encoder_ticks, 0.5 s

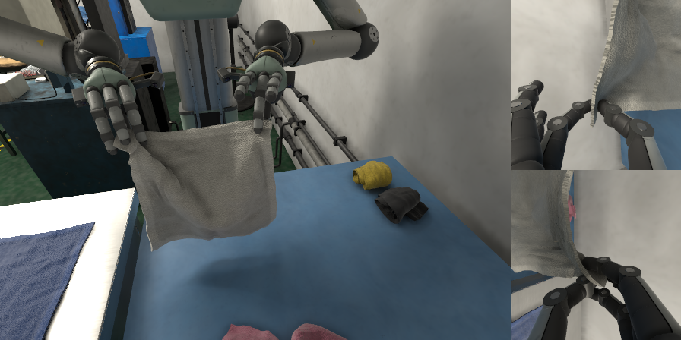R joints 63 56 -119 137 59 -53 40, 514 -133 1161, 89 27 -38, 36 10 93, 0, tips 0 -1 142, 23 -8 141, 0 15 150, -23 -10 141. L joints 13 44 -59 136 34 -52 22, 515 83 1159, 87 -31 -38, -36 13 -92, 0, tips 0 10 146, 23 -77 145, 0 -6 148, -23 -78 145. Torso joints 936. Base. Camera 904 4 1378, -77 14 -62, 19 98 -2
2766,2686,692,3608,2722,1449,2505,0,0,-1,142,23,-8,141,0,15,150,-23,-10,141,2194,2554,1372,3591,2433,1458,2302,0,0,10,146,23,-77,145,0,-6,148,-23,-78,145,936,0,0,2048

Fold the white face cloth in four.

2775,2686,681,3636,2715,1391,2507,0,0,16,131,23,-9,141,0,-9,140,-23,-11,140,2189,2553,1359,3617,2462,1401,2277,0,0,-16,131,23,-77,145,0,32,121,-23,-78,146,936,0,0,2048
